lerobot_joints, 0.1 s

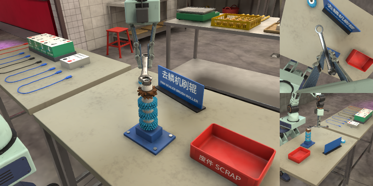R joints 18 17 0 91 0 72 -60, 486 -148 223, -1 0 -100, 67 -75 -1, 17. Torso joints 272. Base. Camera 27 -593 468, 60 63 -49, 70 -72 -6
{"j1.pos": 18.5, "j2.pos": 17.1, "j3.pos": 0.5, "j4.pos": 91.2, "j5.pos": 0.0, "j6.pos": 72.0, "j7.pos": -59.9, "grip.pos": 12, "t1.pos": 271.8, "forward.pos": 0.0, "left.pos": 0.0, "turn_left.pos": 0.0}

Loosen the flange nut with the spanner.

{"j1.pos": 16.3, "j2.pos": 16.5, "j3.pos": 1.4, "j4.pos": 92.0, "j5.pos": -0.5, "j6.pos": 71.8, "j7.pos": -57.1, "grip.pos": 0, "t1.pos": 271.8, "forward.pos": -0.1, "left.pos": 0.0, "turn_left.pos": 0.0}
